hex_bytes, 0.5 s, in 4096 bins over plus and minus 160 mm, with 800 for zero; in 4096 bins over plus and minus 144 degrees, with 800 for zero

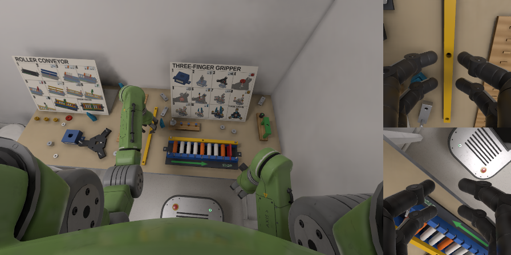R 194 654 106, 0 100 0, -77 0 -64, 26, tips 18 -21 146, 18 21 147, -18 21 146, -18 -21 146. L -221 743 394, 1 100 -1, -100 1 10, 22, tips 18 19 146, 18 -19 146, -18 -19 146, -18 19 146. Base. Camera 815, 0 88 47, 100 0 0

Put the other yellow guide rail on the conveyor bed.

800800800800800800CBD8008008008008008008008008008008008007FF81B8568018047F7D2C800800800800800800800800800800800800800800800
